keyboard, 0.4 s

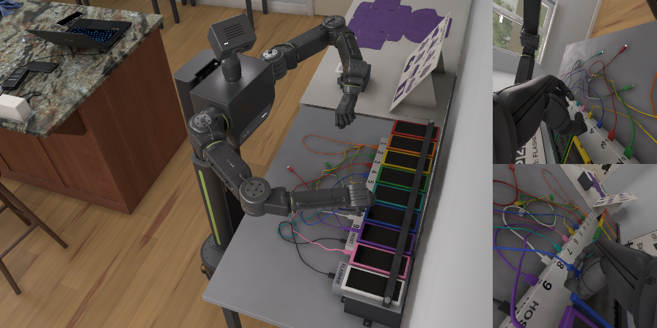R 237 1268 989, 9 99 -6, 37 3 93, 2, tips 17 29 91, 16 49 92, 5 38 52, -9 36 47, -18 35 43. L 235 1173 1305, 25 94 -25, 71 0 70, 15, tips 14 -20 91, 14 -59 92, 6 -37 62, -8 -34 56, -17 -33 50. Base. Camera 1370, -8 71 70, 99 11 0

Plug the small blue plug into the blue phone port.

R> d1 f2 i2 e1 l1 x2 thumb 0 -1 1 L> w1 x1
